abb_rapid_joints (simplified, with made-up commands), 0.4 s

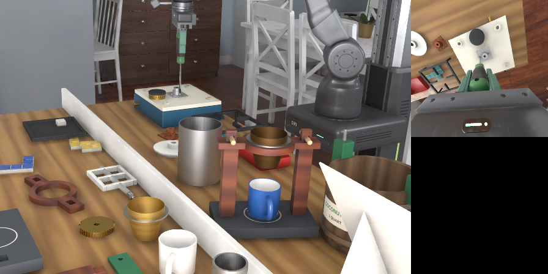R joints 35 34 77 0 68 161, 444 -354 1016, 0 0 -100, -29 -96 1, 33. Torso joints 453. Base. Camera 1314 1323 1403, -47 -81 -34, -87 49 4
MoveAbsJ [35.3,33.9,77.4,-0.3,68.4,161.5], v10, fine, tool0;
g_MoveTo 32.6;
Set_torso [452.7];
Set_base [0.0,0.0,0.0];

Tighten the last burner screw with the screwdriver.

MoveAbsJ [35.3,33.5,77.9,-0.2,68.3,109.9], v10, fine, tool0;
g_MoveTo 0.4;
